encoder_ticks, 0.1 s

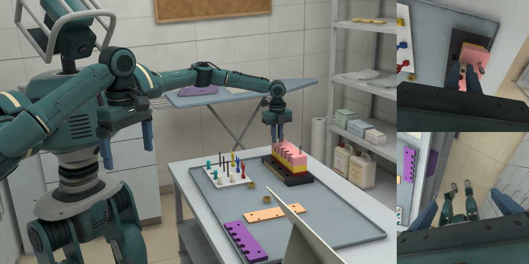R joints 96 34 -65 106 -76 115 -103, 396 -129 1229, 0 0 -100, 0 -100 0, 110. L joints 62 87 -78 57 98 -76 111, 319 707 974, -1 0 -100, 61 79 -1, 14. Torso joints 491. Base. Camera 1064 -689 1573, -60 73 -33, 78 62 -6
3146,2430,1306,3253,1184,3361,873,110,2749,3039,1162,2693,3158,1180,3312,14,491,0,0,2048

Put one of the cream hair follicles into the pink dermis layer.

3146,2430,1305,3253,1184,3361,873,110,2744,3037,1160,2691,3159,1188,3311,9,491,0,0,2048
